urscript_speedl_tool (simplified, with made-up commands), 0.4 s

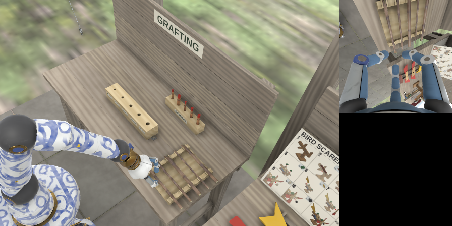R -16 1109 582, 43 89 12, 90 -42 -10, 35, tips 0 -26 146, 22 13 146, -21 13 146. Base. Camera 2067, 3 78 63, 100 -4 0

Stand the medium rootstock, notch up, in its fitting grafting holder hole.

speedl(in_tool([0.049, -0.046, 0.084, 0.12, 0.01, -0.71]), a=5)
rq_move(191)
set_thumb([0.000, 0.000, 0.000])
set_index([0.000, 0.000, 0.000])
set_middle([0.000, 0.000, 0.000])
set_base([0.000, 0.000, 0.000])
